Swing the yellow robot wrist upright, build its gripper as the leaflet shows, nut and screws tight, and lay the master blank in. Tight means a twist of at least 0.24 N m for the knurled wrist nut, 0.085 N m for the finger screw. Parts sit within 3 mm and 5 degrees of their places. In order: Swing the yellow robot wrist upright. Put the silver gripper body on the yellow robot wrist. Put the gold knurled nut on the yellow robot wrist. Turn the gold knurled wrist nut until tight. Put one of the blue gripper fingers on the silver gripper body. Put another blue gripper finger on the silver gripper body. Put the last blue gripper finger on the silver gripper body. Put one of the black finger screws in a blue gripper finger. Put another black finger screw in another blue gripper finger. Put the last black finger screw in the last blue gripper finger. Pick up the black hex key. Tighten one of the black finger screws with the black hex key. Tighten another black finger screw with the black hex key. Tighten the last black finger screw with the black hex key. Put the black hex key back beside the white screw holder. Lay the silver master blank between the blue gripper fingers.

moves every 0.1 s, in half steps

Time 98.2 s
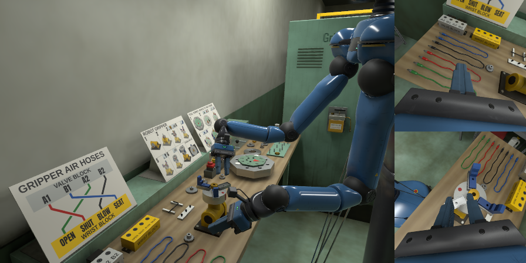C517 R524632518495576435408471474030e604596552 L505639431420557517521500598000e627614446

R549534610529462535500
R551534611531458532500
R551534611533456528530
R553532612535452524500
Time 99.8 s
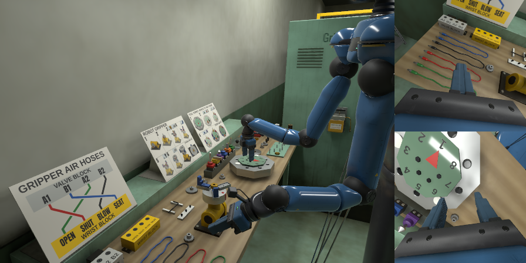C517 R570654616507599515541511410060e633609565 L505639431420557517521500598000e627614446

R557510612521452481500
R558508615520454479500
R558508615518458478500
R557510612516460477500
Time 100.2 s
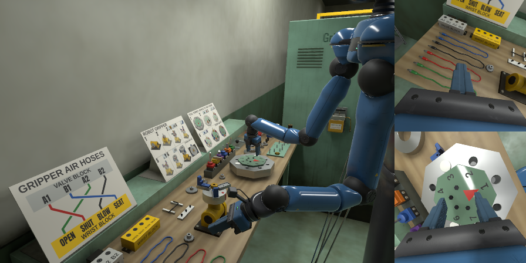C517 R583656640514594531570513430060e635609570 L505639431420557517521500598000e627614446

R555512611515462476500
R555518611511466474500
R554524606508468475500
R545534588507476481500
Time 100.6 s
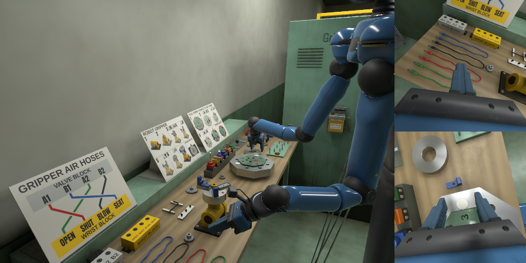C517 R594660663521589542586503449060e634606577 L505639431420557517521500598000e627614446

R533542566505484487500
R519530537504490493500
hold
hold
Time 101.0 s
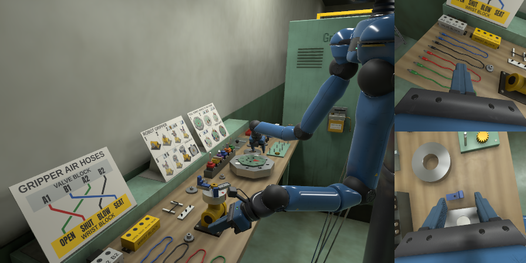C517 R598665670522587544589500454060e634605582 L505639431420557517521500598000e627614446

hold
hold
R505528512498500499472
R511552523499498497500
